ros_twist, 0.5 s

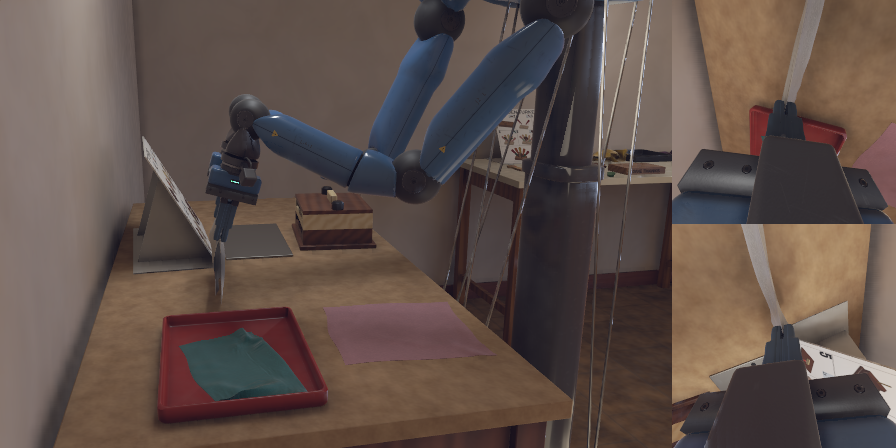R 584 -208 148, 28 -3 -96, 95 -12 28, 2. L 606 -29 147, 27 -3 -96, -95 12 -27, 2. Base. Camera 745 1163 460, -29 -93 -24, -96 29 1

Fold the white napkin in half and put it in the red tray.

right_twist: {linear: {x: 0.000, y: 0.000, z: 0.009}, angular: {x: 0.00, y: -0.04, z: 0.00}}
right_gripper: {position: 0.000}
left_twist: {linear: {x: 0.000, y: -0.001, z: 0.009}, angular: {x: -0.01, y: -0.04, z: 0.00}}
left_gripper: {position: 0.000}
cmd_vel: {linear: {x: 0.000, y: 0.000}, angular: {z: 0.000}}
